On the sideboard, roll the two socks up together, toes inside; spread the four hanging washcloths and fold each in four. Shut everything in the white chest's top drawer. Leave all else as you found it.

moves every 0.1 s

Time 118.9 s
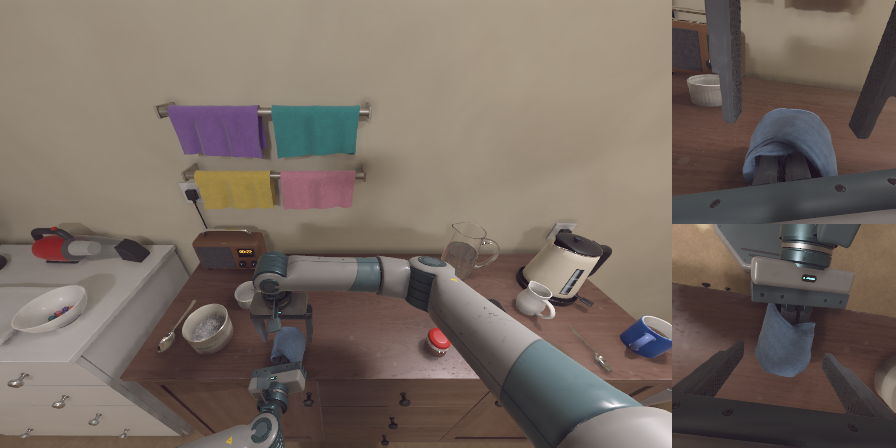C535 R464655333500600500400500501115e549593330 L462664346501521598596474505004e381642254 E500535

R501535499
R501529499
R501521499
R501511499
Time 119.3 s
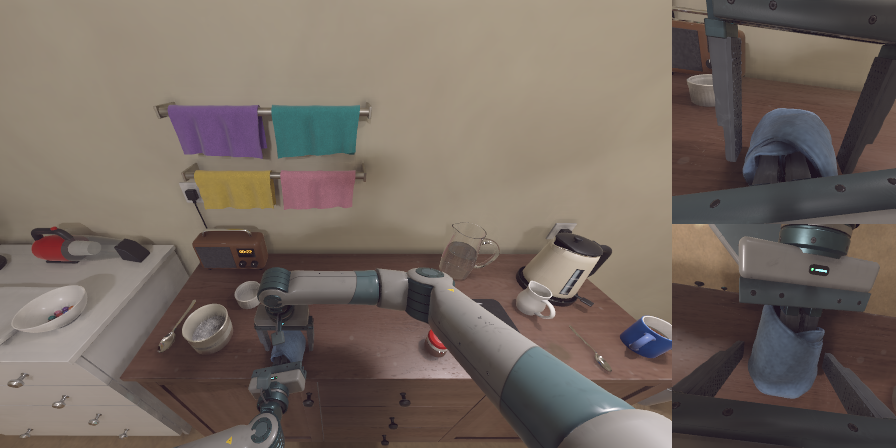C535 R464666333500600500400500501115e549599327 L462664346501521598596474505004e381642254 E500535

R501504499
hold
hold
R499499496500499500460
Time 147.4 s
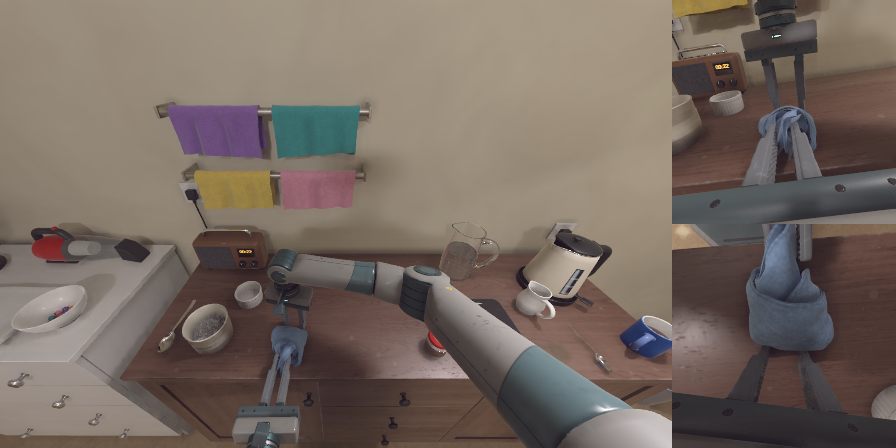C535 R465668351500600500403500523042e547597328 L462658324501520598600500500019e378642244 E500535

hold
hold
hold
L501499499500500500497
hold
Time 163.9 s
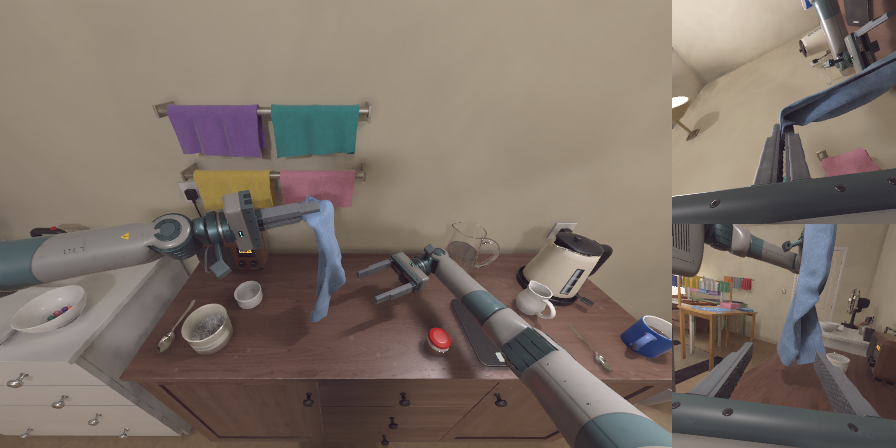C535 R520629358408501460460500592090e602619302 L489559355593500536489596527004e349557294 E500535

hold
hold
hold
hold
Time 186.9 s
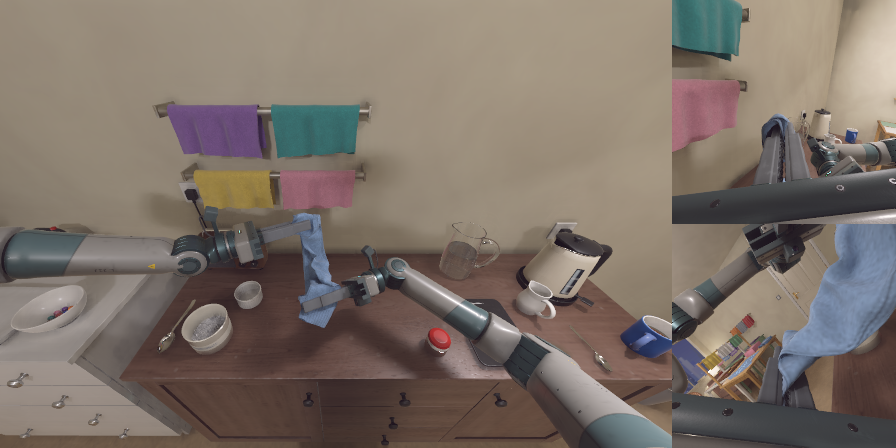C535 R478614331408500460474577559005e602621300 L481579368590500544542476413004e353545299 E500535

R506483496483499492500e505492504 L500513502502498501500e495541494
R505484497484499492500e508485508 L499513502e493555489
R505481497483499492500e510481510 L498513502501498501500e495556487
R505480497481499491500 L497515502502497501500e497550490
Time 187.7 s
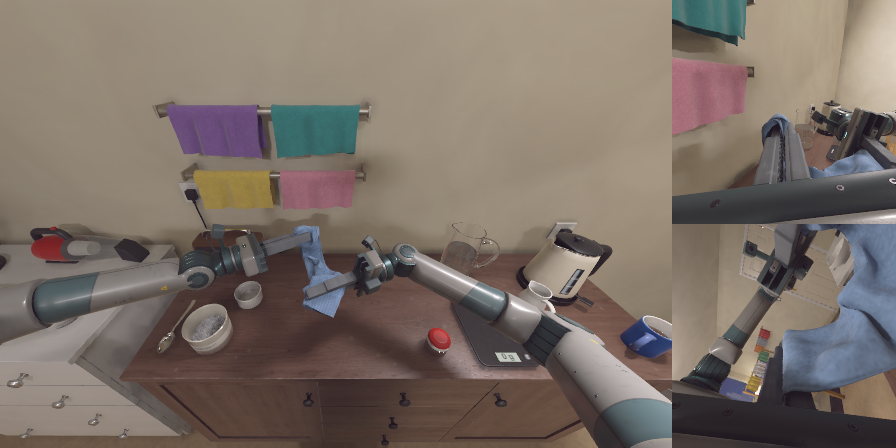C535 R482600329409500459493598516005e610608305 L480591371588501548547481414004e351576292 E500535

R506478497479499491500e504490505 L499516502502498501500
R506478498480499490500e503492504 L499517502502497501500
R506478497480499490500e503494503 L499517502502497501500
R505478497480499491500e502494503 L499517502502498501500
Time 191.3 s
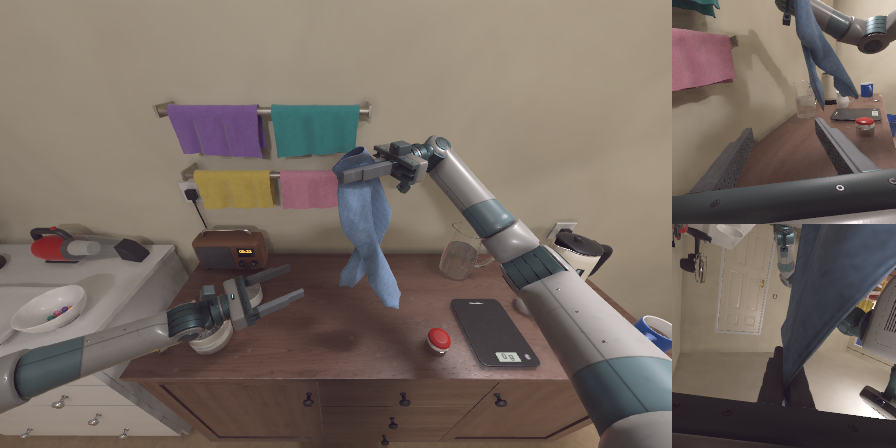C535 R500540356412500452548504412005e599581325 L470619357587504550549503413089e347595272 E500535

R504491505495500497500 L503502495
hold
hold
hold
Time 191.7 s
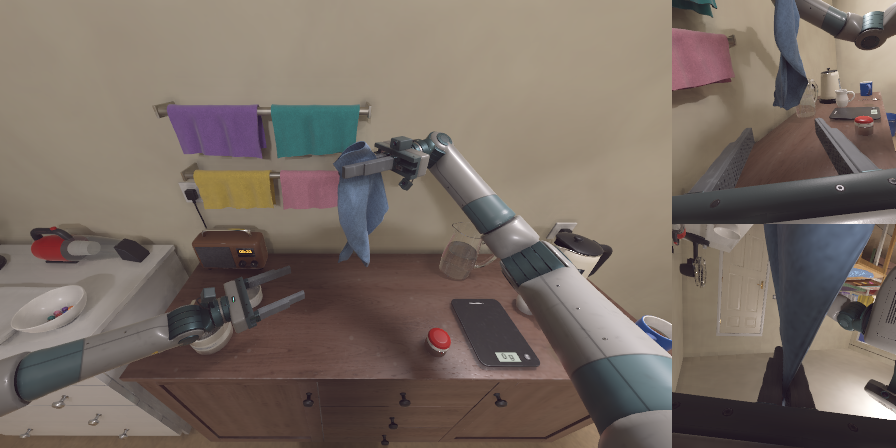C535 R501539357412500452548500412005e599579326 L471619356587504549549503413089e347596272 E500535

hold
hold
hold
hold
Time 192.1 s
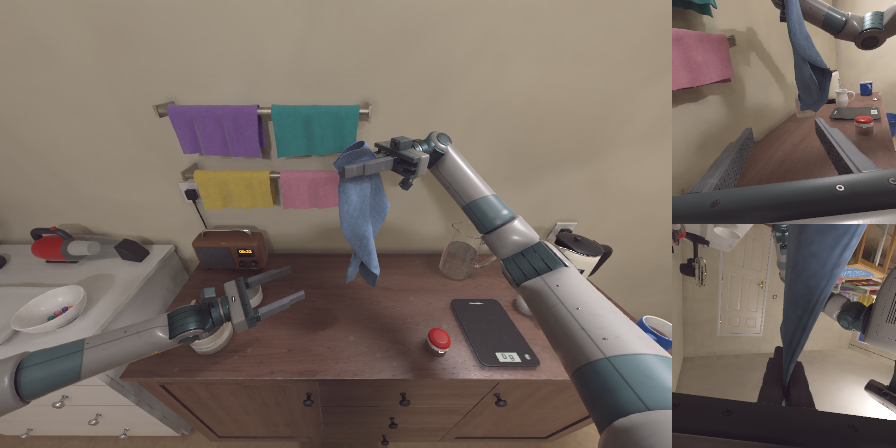C535 R501539357412500452548501412005e599579326 L471619356587504549549503413089e347596272 E500535

hold
hold
hold
hold
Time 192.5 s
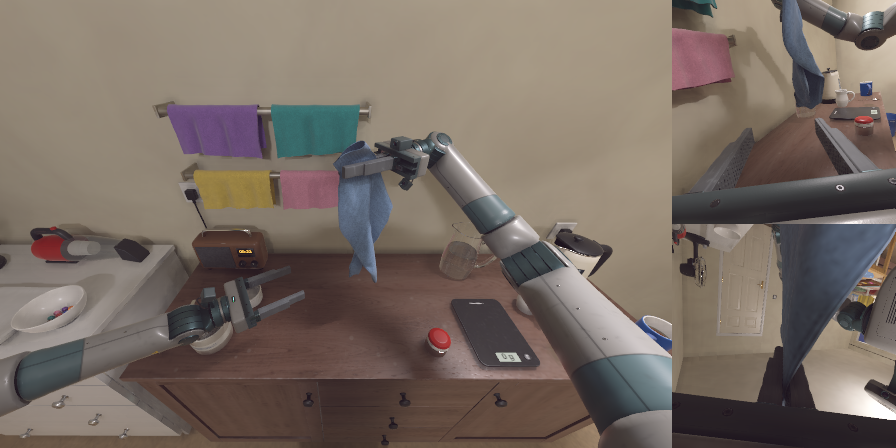C535 R501539357412500452548501412005e599579326 L471619356587504549549503413089e347596272 E500535

hold
hold
hold
hold
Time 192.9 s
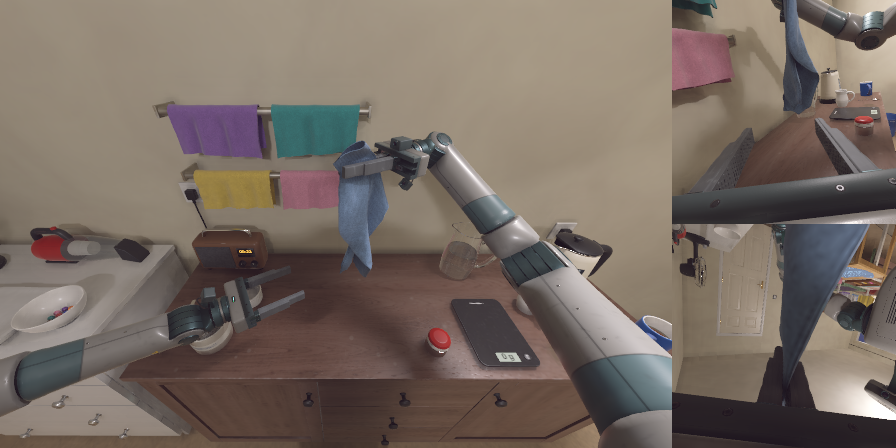C535 R501539357412500452548501412005e599579326 L471619356587504549549503413089e347596272 E500535

hold
hold
hold
hold
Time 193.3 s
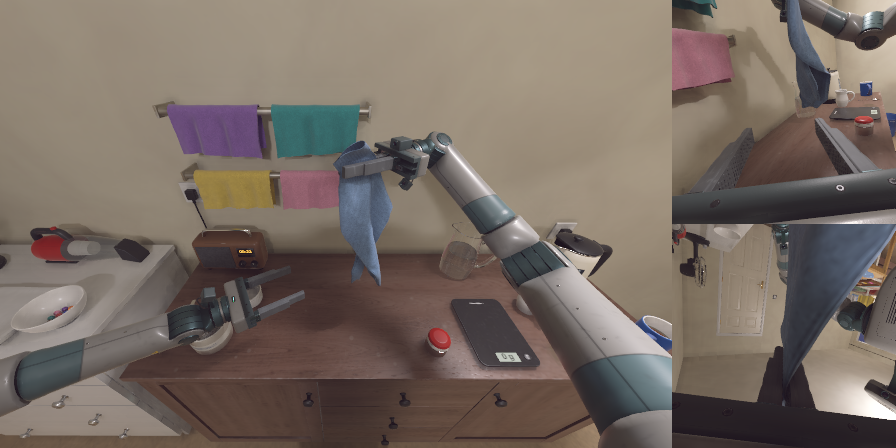C535 R501539357412500452548501412005e599579326 L471619356587504549549503413089e347596272 E500535

hold
hold
hold
hold
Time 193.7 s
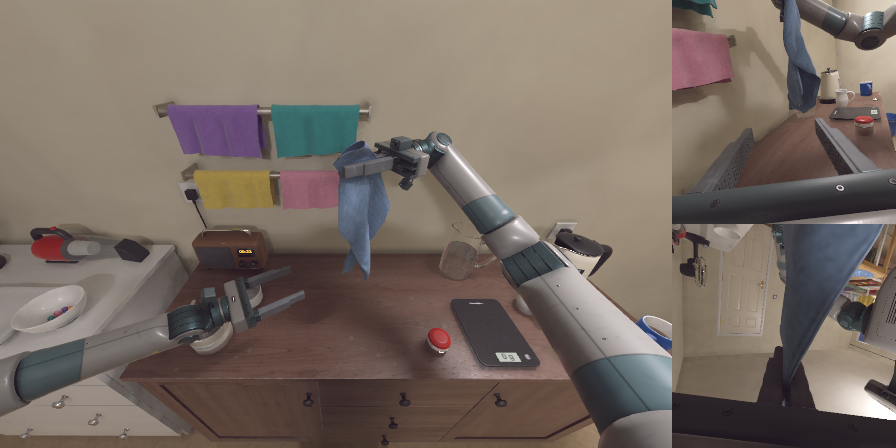C535 R501539357412500452548501412005e599579326 L471619356587504549549503413089e347596272 E500535

hold
hold
hold
hold
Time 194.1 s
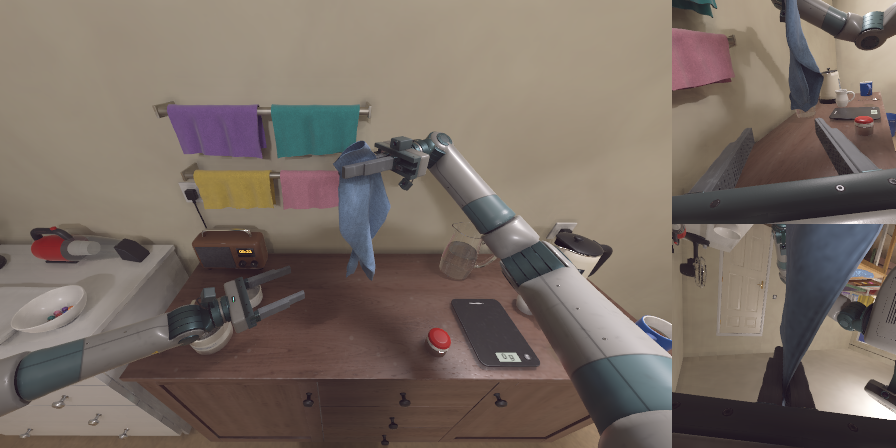C535 R501539357412500452548501412005e599579326 L471619356587504549549503413089e347596272 E500535

hold
hold
hold
hold
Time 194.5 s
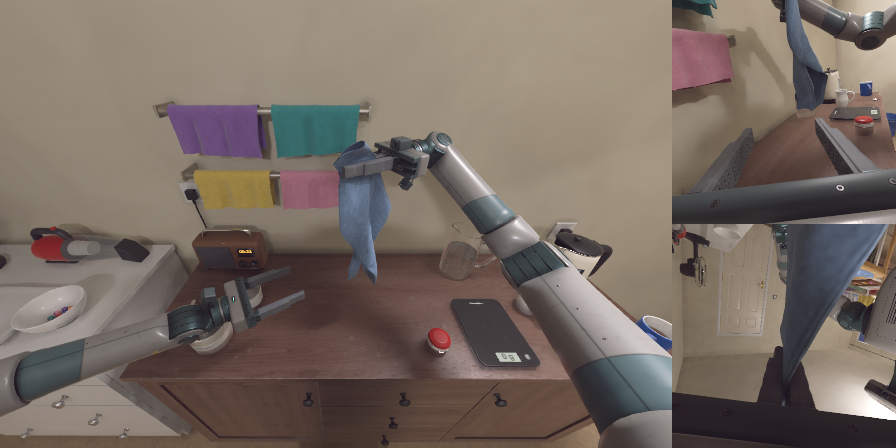C535 R501539357412500452548501412005e599579326 L471619356587504549549503413089e347596272 E500535

hold
hold
hold
hold
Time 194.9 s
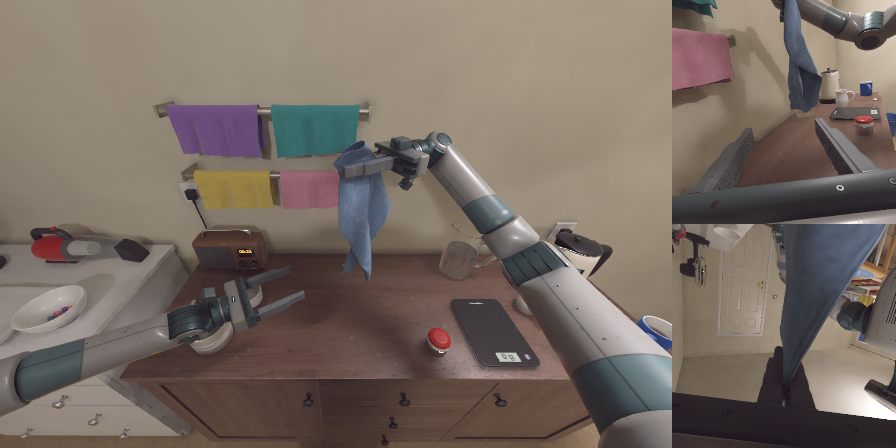C535 R501539357412500452548501412005e599579326 L471619356587504549549503413089e347596272 E500535

hold
hold
hold
hold
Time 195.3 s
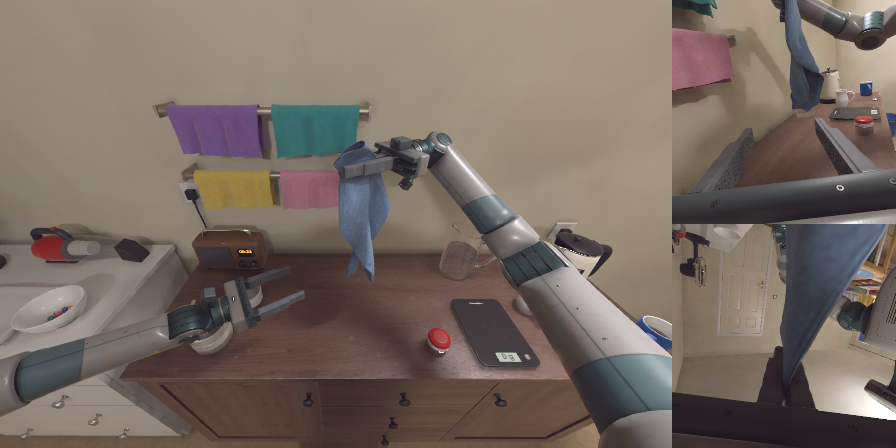C535 R501539357412500452548501412005e599579326 L471619356587504549549503413089e347596272 E500535

hold
hold
hold
hold
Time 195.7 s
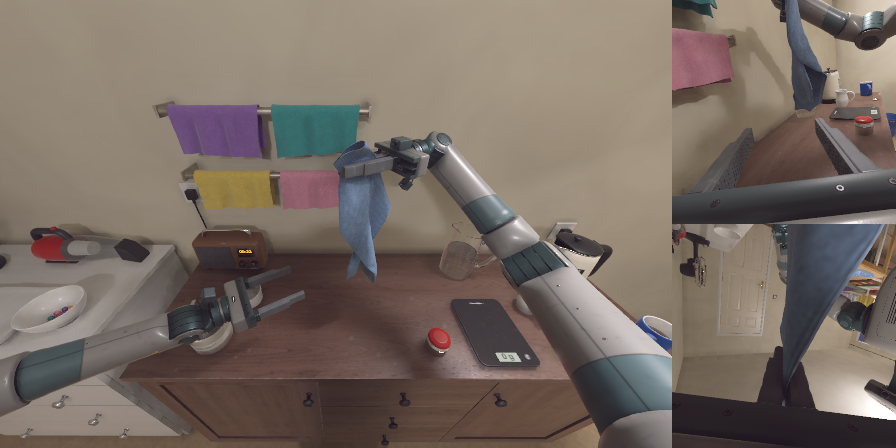C535 R501539357412500452548501412005e599579326 L471619356587504549549503413089e347596272 E500535

hold
hold
hold
hold
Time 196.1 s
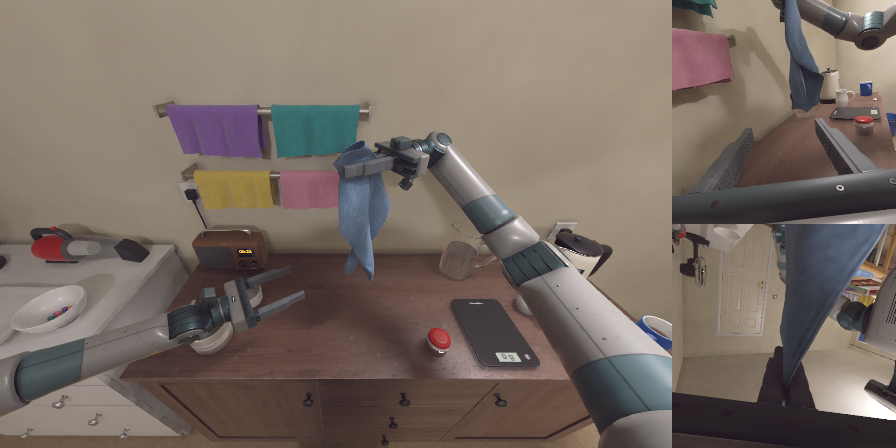C535 R501539357412500452548501412005e599579326 L471619356587504549549503413089e347596272 E500535

hold
hold
hold
hold
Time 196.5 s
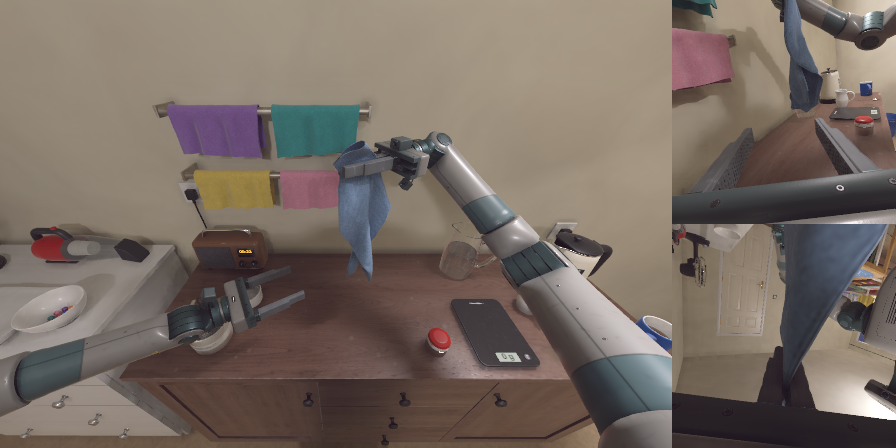C535 R501539357412500452548501412005e599579326 L471619356587504549549503413089e347596272 E500535

hold
hold
hold
hold
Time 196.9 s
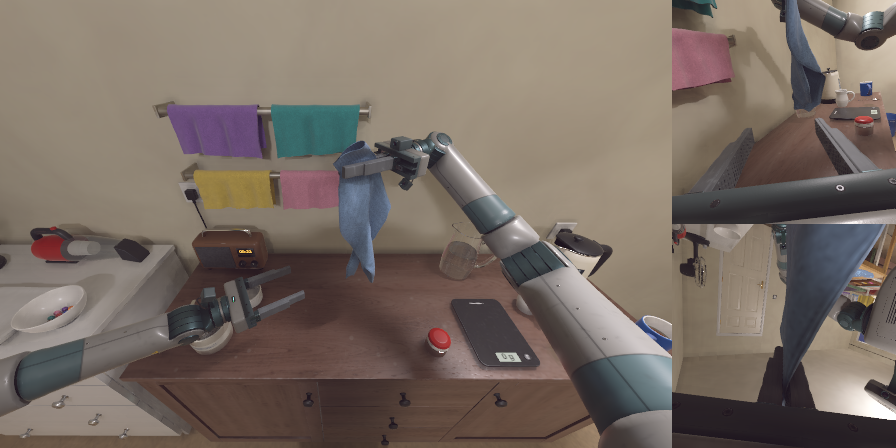C535 R501539357412500452548501412005e599579326 L471619356587504549549503413089e347596272 E500535

hold
hold
hold
hold
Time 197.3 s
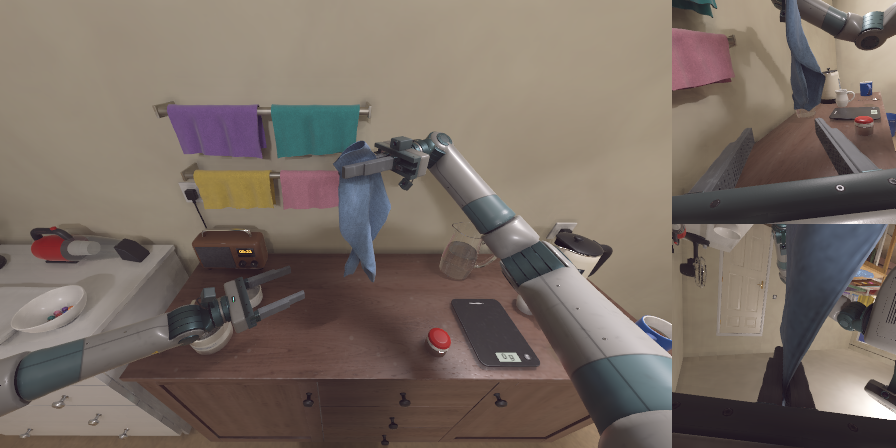C535 R501539357412500452548501412005e599579326 L471619356587504549549503413089e347596272 E500535

hold
hold
hold
hold
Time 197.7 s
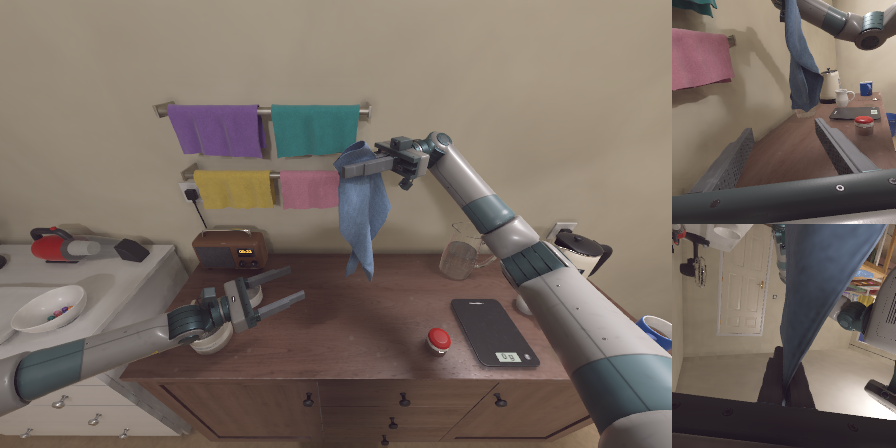C535 R501539357412500452548501412005e599579326 L471619356587504549549503413089e347596272 E500535

hold
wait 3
L501499499
L501500501499500501500
L500502504496499502500
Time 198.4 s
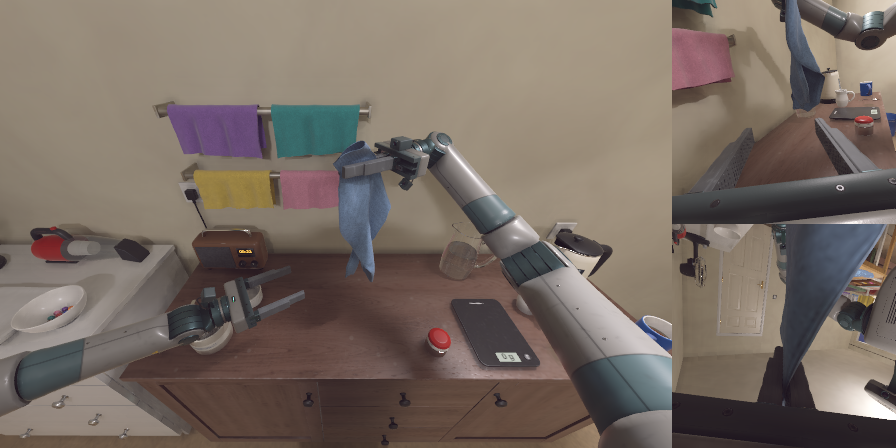C535 R501539357412500452548501412005e599579326 L471619356587504549549503413089e347595272 E500535

L499505508493498503500
L498507512490496504500
L498509515487495505500
L497511515484494506500
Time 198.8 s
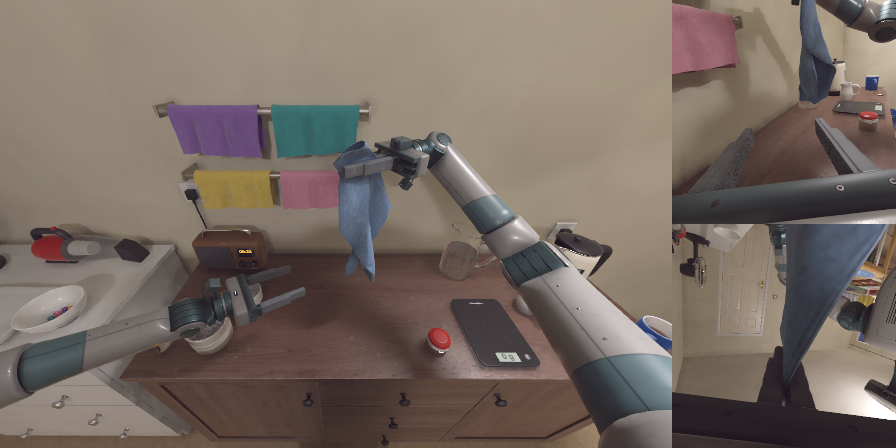C535 R501539357412500452548501412005e599579326 L470622360584514552553495415089e347594275 E500535

L494513515481493507500
L492515514479492508500
L489516513477491509500
L486516510476491510500e503479521
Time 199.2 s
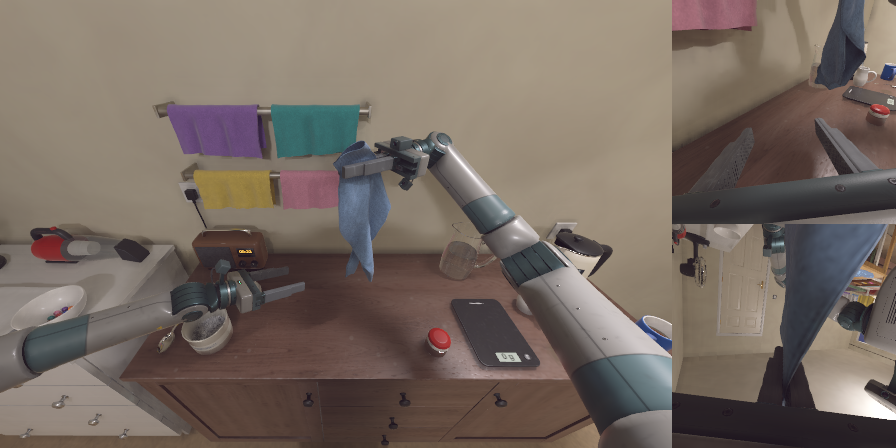C535 R501539357412500452548501412005e599579326 L467628366577535553562480424089e348589280 E500535

L483515506475490511500e503475522
L480514501474489512500e503475521
L477512495473488513500e504474521
L474509489473487514500e504475519
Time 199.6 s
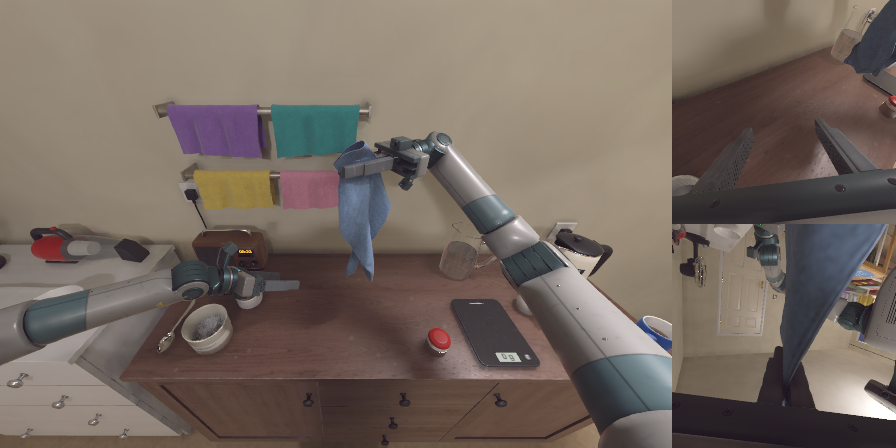C535 R501539357412500452548501412005e599579325 L461633368566558549573469439089e349581286 E500535

L471505485474487515500e504474518
L469502480475487515500e505475517
L467498477476488516500e505473517
L466494474477488516500e505475515
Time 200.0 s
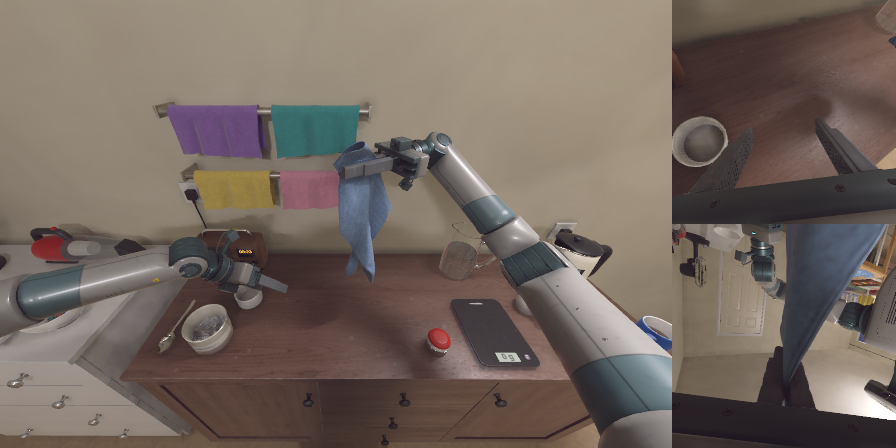C535 R501539357412500452548501412005e599579325 L448635362543584533588468466089e349571291 E500535

L466490472479488517500e505476514
L466486471481489516500e505476512
L467484472483490516500e506477512
L469482473485491515500e505479510
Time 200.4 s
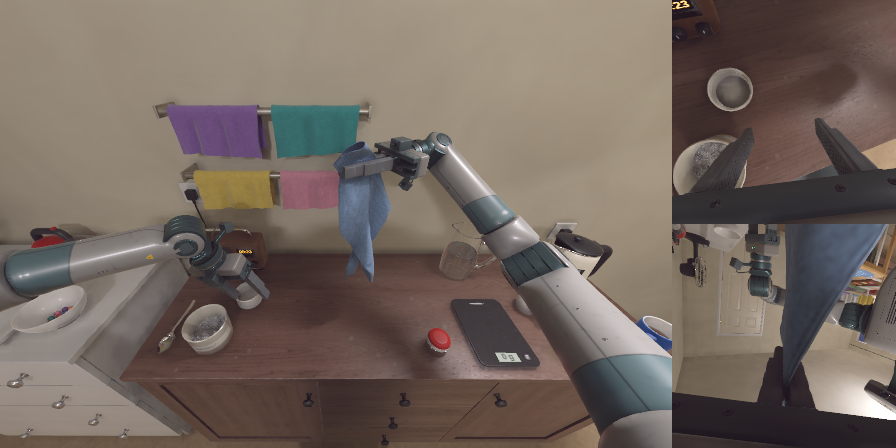C535 R501539357412500452548501412005e599580325 L435631352521596516597481485089e350562294 E500535

L473482475487492514500e506482510
L476483478489493512500e505485508
L480485482492495510500e504488506
L485488486494496508500e503490505
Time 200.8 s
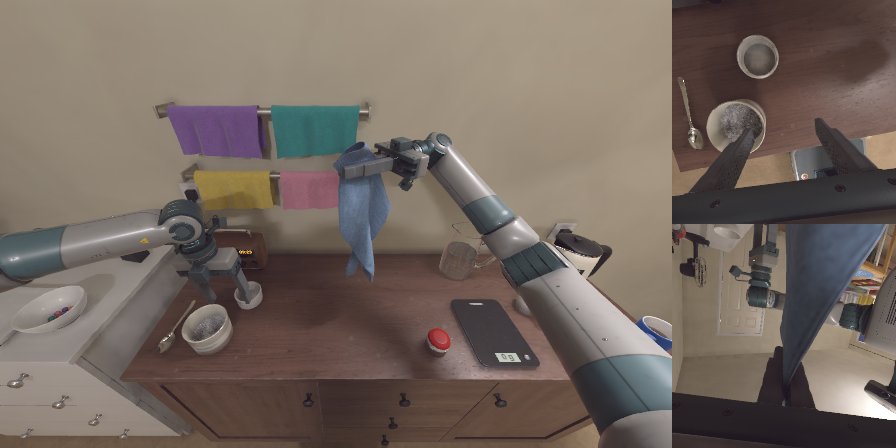C535 R501539357412500452548501412005e599580325 L426625344505600504600495496089e351556296 E500535

L490491490496497505500
L495494494497498503500
hold
hold
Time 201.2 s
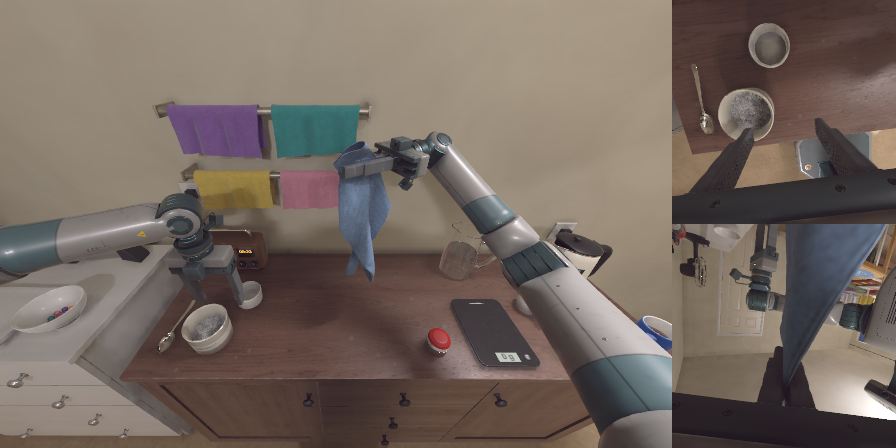C535 R501539357412500452548501412005e599579325 L423623342500600500600500499089e351554296 E500535

hold
R495502500500501500500
R489504502500502500500
R481508505500504500500
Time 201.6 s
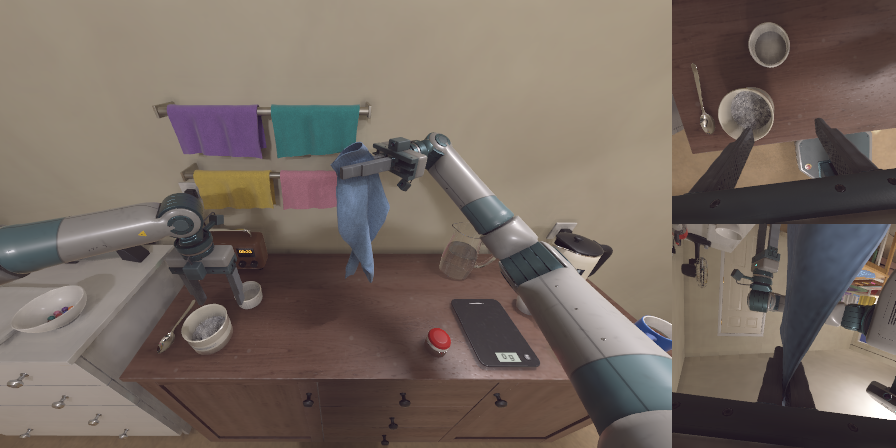C535 R499540358412500453547501412005e598580326 L423623342500600500600500499089e351554297 E500535

R476510506499505500500
R472512507499506500500
R472512508500507500500
R472512508500507500500
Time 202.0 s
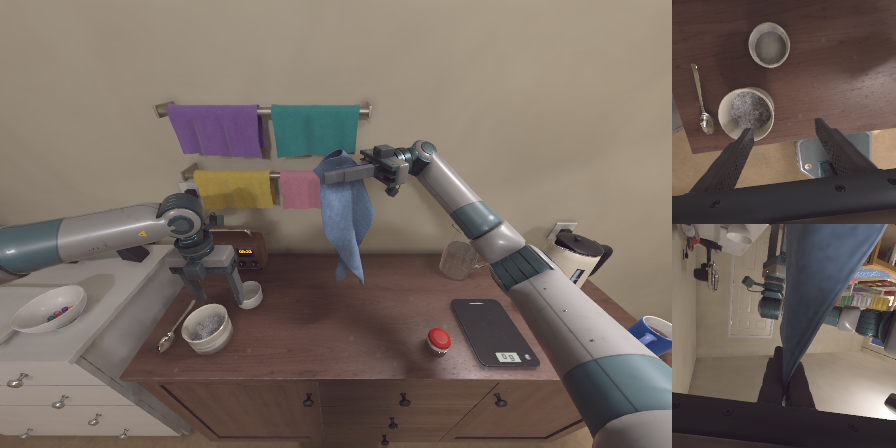C535 R489544361409500459541500409005e594583326 L423623342500600500600500499089e351554297 E500535

R472512508500507500500
R472512508500506500500
R473512508500506500500
R473513508500506500500
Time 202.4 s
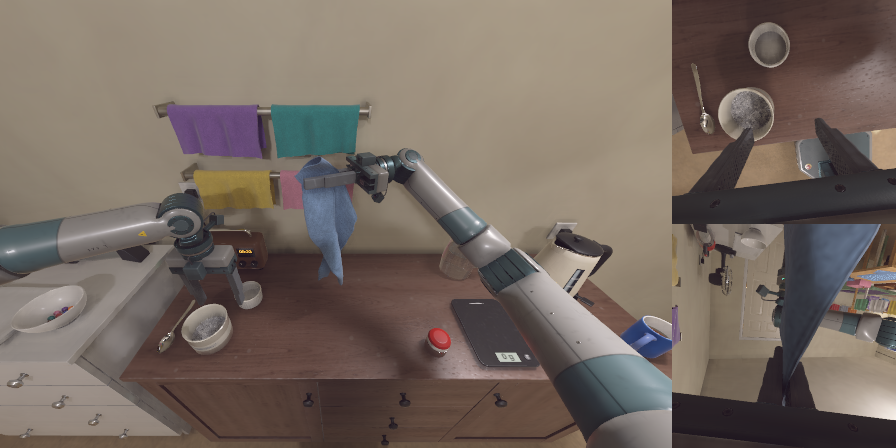C535 R479549364406500465535500406005e590586327 L423623342500600500600500499089e351554297 E500535

R474513508500506500500
R474514507500506500500
R475516508500506500500
R476518508500505500500e487507501
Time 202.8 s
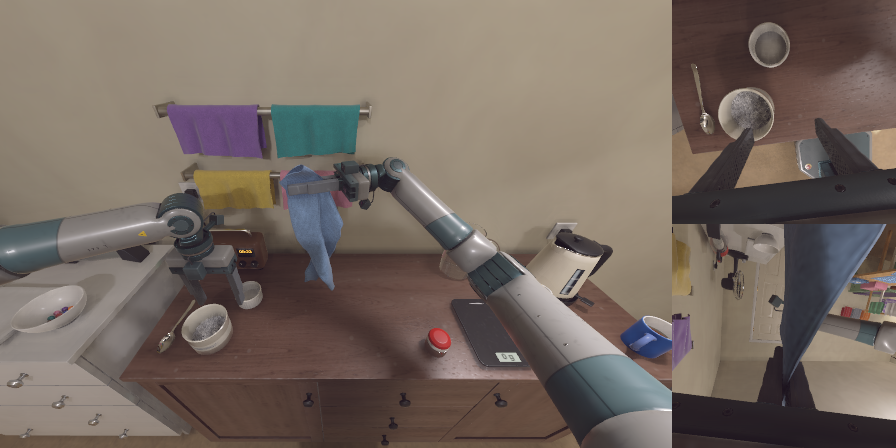C535 R469555368404500472528500404005e585589327 L423623342500600500600500499089e351554297 E500535

R476518508500505500500
R477518508500505500500
R477518508500505500500
R476517508500505500500
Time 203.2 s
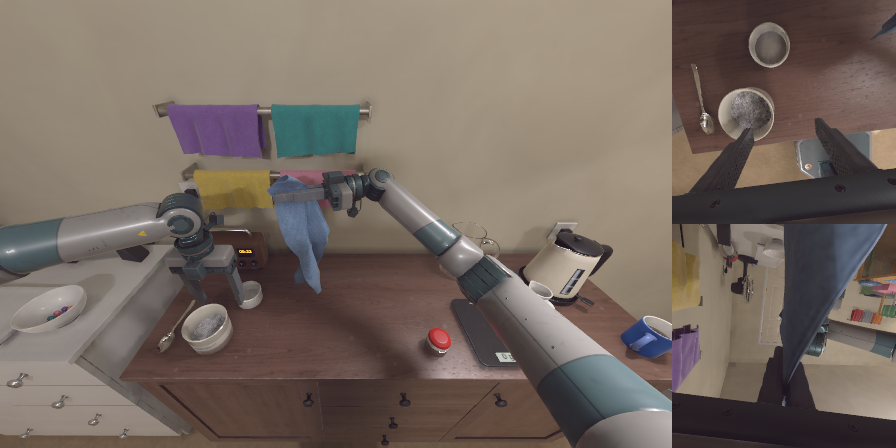C535 R460561371403500477523500403005e580592328 L423623342500600500600500499089e351554297 E500535

R476518507500505500500
R476518507500505500500
R478519508500505500500
R479519507500505500500
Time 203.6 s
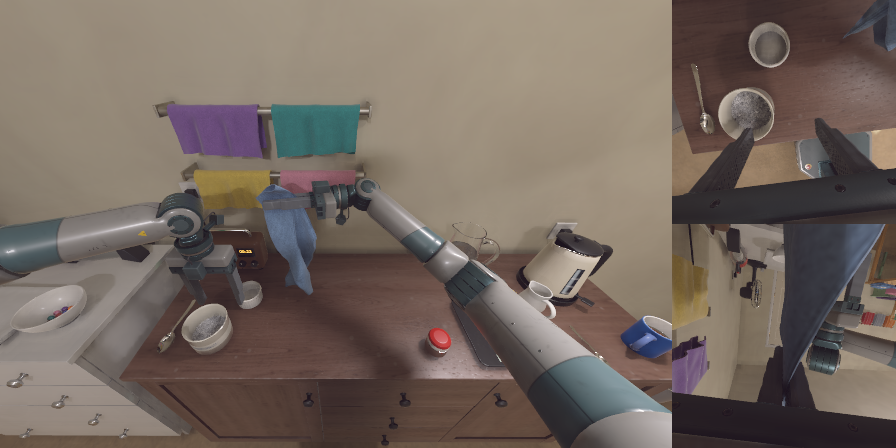C535 R451568375402500483517500402005e574595328 L423623342500600500600500499089e351554297 E500535

R482521506500505500500
R489525504
R497528502
R504530500
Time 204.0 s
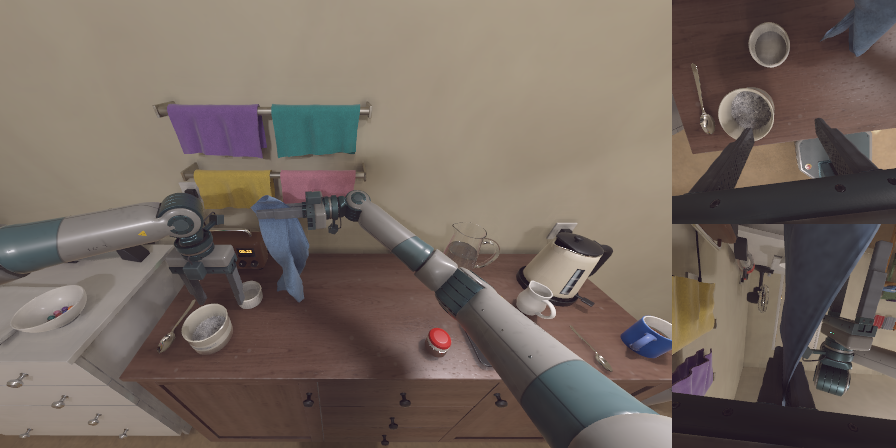C535 R446577377401500487513500401005e570600326 L423623342500600500600500499089e352554297 E500535

R508530498
R512528497501500500500
R517526496502499500500
R521523496502498500500e510510492
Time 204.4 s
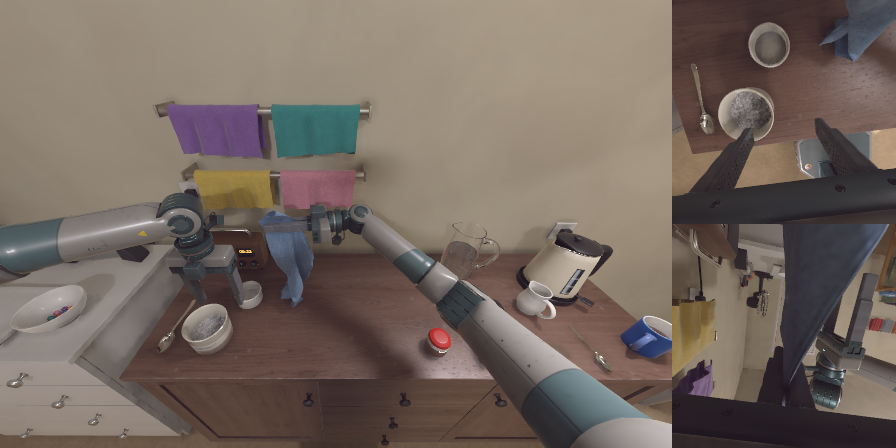C535 R450588376401500487513501401005e571606322 L423623342500600500600500499089e351554297 E500535

R524520495503498501500e512509493
R525519494503498501500
R526519493503497501500
R526518494504497501500
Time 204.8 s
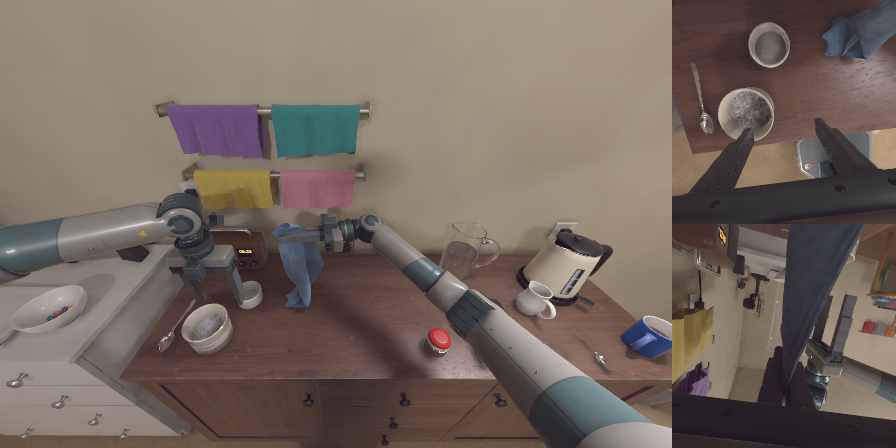C535 R458596375401499484516504401005e576610319 L423623342500600500600500499089e351554297 E500535

R526518494504497500500
R526518494503497500500
R526518494503497501500
R526519494503498501500
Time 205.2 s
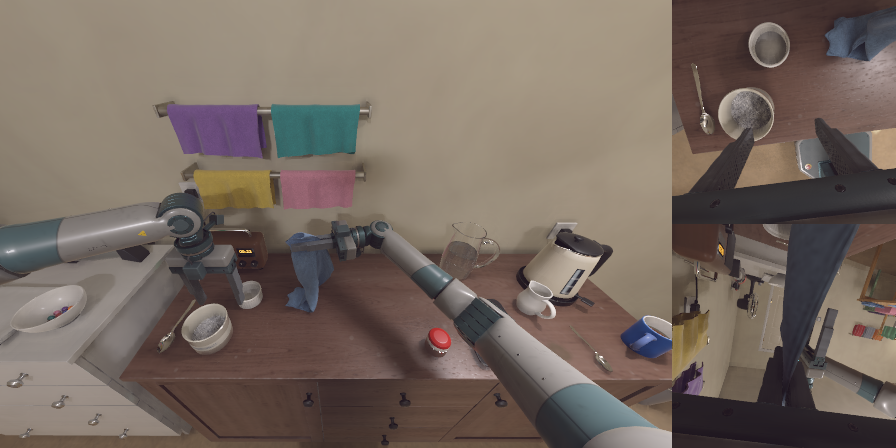C535 R467603373402500480520509402005e581613316 L423623342500600500600500499089e351554297 E500535

R526519494504498501500
R525518492504497501500
R525519490504497501500
R525518488504496501500
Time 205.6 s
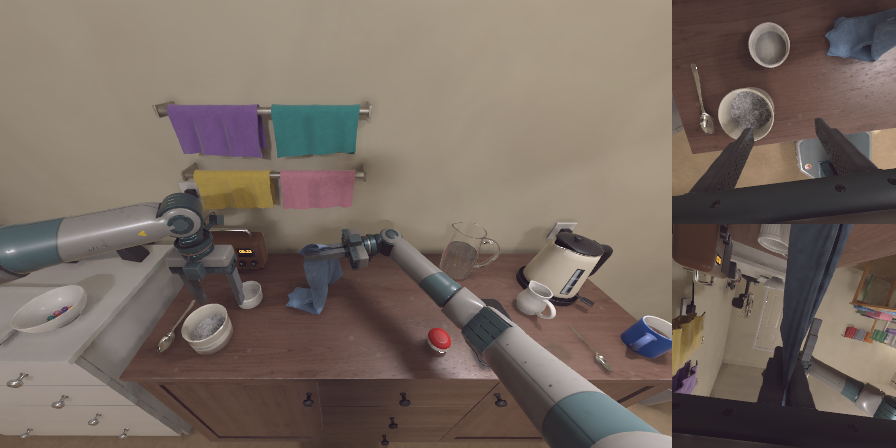C535 R476610370403500477522513403005e585617312 L423623342500600500600500499089e351554297 E500535

R524518486505495501500
R523518485505495502500
R523518484505495502500
R523518482505494502500
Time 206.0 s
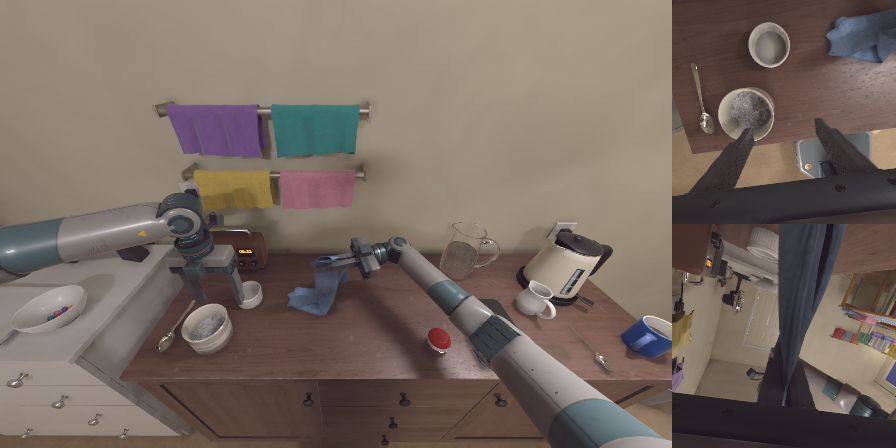C535 R484617366404499472527519406005e588620308 L423623342500600500600500499089e351554297 E500535

R522517482506494502500
R522517482506494502500
R522518482506495502500
R523518482505495502500e508502494
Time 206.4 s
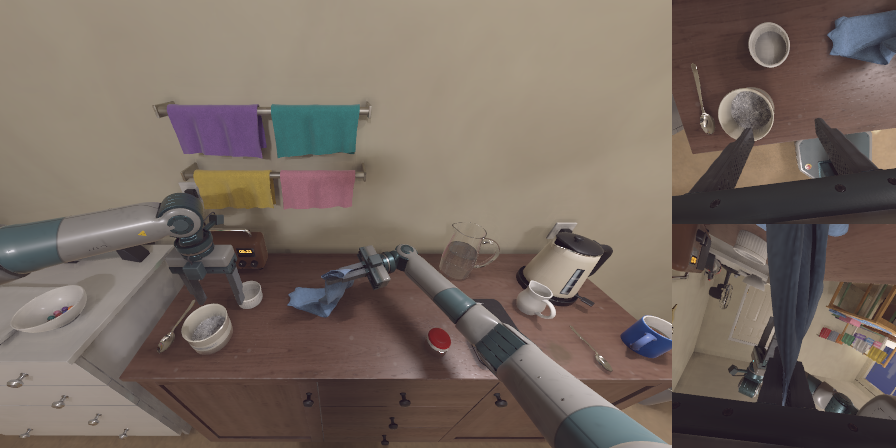C535 R492624359406499466533527409005e591622305 L423623342500600500600500499089e351554297 E500535

R523518482506494502500
R522517480506494502500
R521516479506494502500
R520513476506494502500
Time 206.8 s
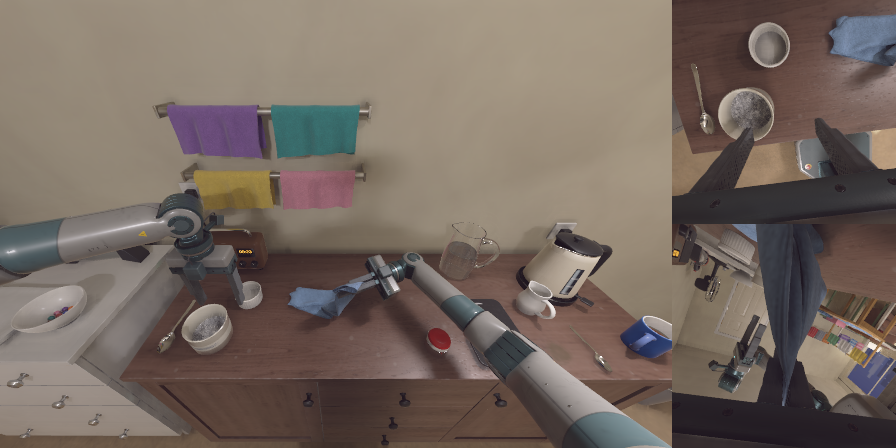C535 R500631353409500459538534414005e595624302 L423623342500600500600500499089e351554297 E500535

R519510474506494503500
R519509472506494504500
R519508472507495504500
R518508472507495504500
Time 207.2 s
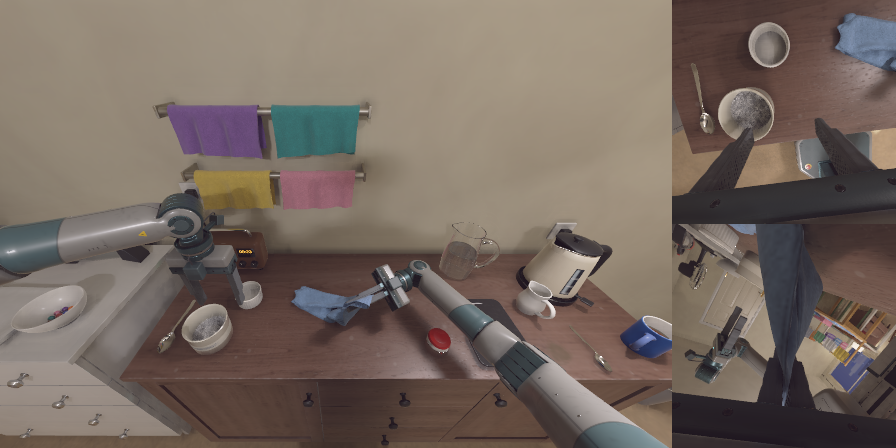C535 R506635343412499453542542419005e599626296 L423623342500600500600500499089e351554297 E500535

R517508473507495503500
R515507477505495503500
R511505483504496502500
R506502490
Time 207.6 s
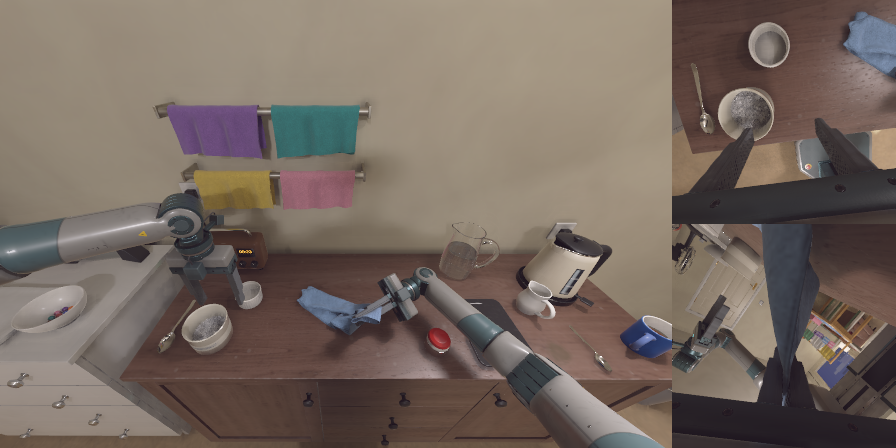C535 R511638335414500449545549425005e603628292 L423623342500600500600500499089e351554297 E500535

R503500495
hold
hold
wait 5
R505500502499501500500
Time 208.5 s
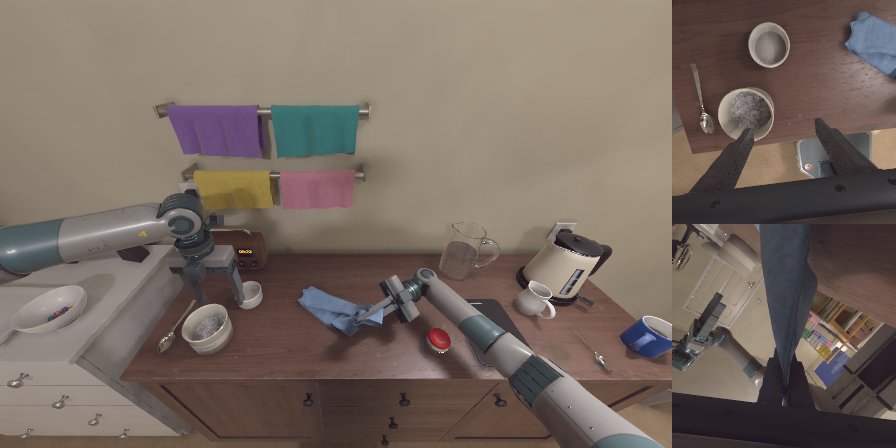C535 R512638334415500448545549426005e603628291 L423623342500600500600500499089e351554297 E500535

R511500504498502499500
R518501507496503498500
R522501509494504497500
R525502511493505497500
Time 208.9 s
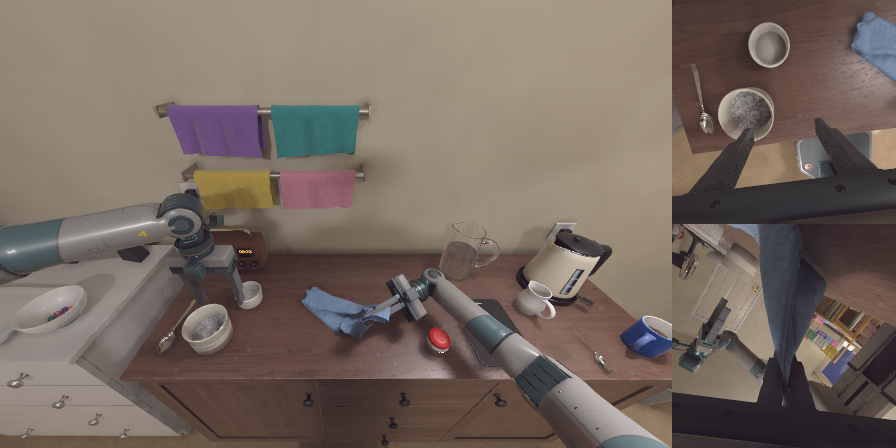C535 R518639337412499452543544421005e606627290 L423623342500600500600500499089e351554297 E500535

R526502512493506497500
R525502512493506496500
R525502511493505496500
R525502511493505496500
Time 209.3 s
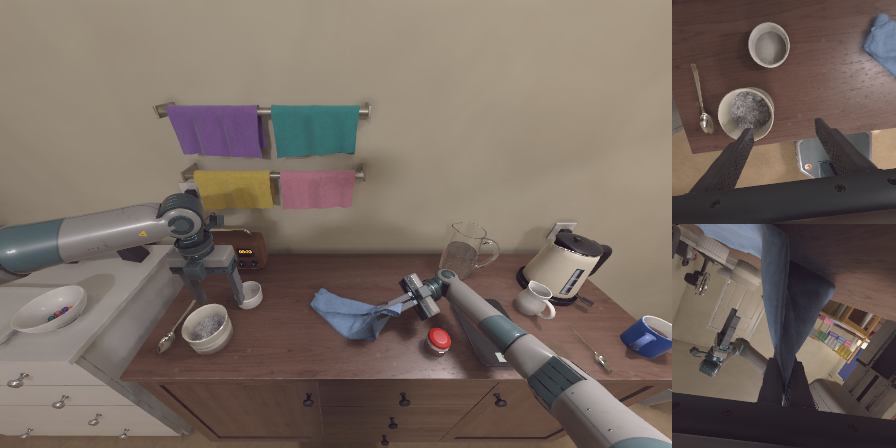C535 R528640342409499458539534415005e610625289 L423623342500600500600500499089e351554297 E500535

R524502511493505497500e511491501
R521502510494505497500
R516501507496504498500
hold
